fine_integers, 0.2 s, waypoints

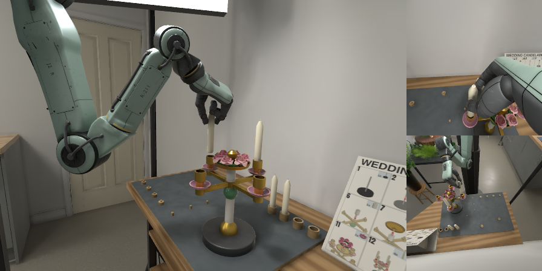R 489 -107 1211, 22 45 -86, 90 -43 0, 6, tips 19 38 148, 21 73 150, 8 54 76, -14 51 67. Base. Camera 100 -643 1277, 55 82 -18, 83 -55 3
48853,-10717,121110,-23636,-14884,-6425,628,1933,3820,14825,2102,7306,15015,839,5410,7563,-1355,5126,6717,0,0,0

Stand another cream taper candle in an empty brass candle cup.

49038,-10754,119585,-23627,-14873,-6412,0,2045,4674,14580,2217,6502,14740,835,5395,7591,-1353,5129,6710,10,0,0
